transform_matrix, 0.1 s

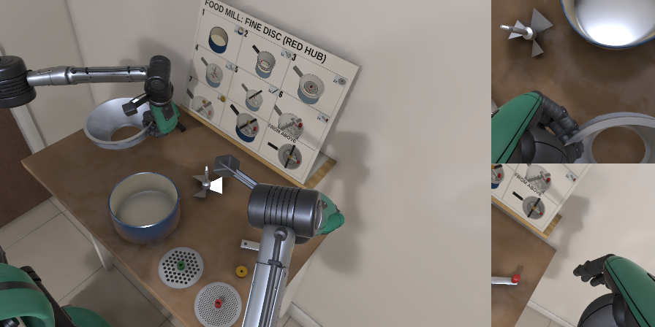R 463 -376 310, 0 0 -100, 100 0 0, 96, tips 15 -12 123, 21 106 124, 4 106 125, -13 107 122, -28 104 102. L 565 160 134, -5 75 -66, -22 64 74, 0, tips 16 -43 122, 20 -55 123, 4 -54 124, -12 -50 120, -27 -54 108. Base. Camera 152 -478 804, 55 39 -74, 65 -75 10
right matrix: 0.000 1.000 -0.001 0.463 1.000 0.000 0.000 -0.376 0.000 -0.001 -1.000 0.310; gripper: 0.096; thumb: 0.015 -0.012 0.123; index: 0.021 0.106 0.124; middle: 0.004 0.106 0.125; ring: -0.013 0.107 0.122; little: -0.028 0.104 0.102
left matrix: -0.975 -0.218 -0.048 0.565 -0.179 0.639 0.748 0.160 -0.132 0.738 -0.662 0.134; gripper: 0.000; thumb: 0.016 -0.043 0.122; index: 0.020 -0.055 0.123; middle: 0.004 -0.054 0.124; ring: -0.012 -0.050 0.120; little: -0.027 -0.054 0.108
base: 0.000 0.000 0.000

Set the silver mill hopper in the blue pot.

right matrix: 0.000 1.000 0.000 0.462 1.000 0.000 0.000 -0.377 0.000 0.000 -1.000 0.310
left matrix: -0.943 -0.292 -0.160 0.564 -0.310 0.594 0.742 0.158 -0.121 0.750 -0.651 0.168; thumb: 0.019 -0.073 0.104; index: 0.020 -0.041 0.116; middle: 0.005 -0.042 0.117; ring: -0.012 -0.048 0.119
